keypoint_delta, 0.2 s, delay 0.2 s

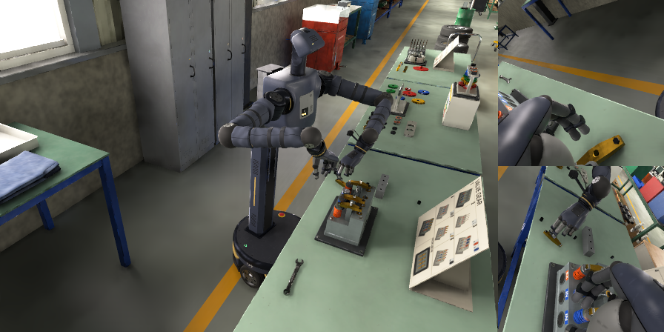R 295 735 1143, 0 100 0, 78 0 63, 26, tips 15 26 125, 24 68 125, 6 67 125, -10 41 66, -21 39 60. L 480 921 1423, 0 100 0, 85 0 53, 34, tips 15 -23 125, 24 -72 126, 6 -72 125, -10 -40 66, -22 -39 59. Base. Camera 1823, 1 53 85, 100 -3 0

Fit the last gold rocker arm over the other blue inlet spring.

R500500500496500498503500503t500500500i500500500m500500500r500500500l500500500 L500507499496499498504499502t500500500i500499500r500500500l500500500 B500500500
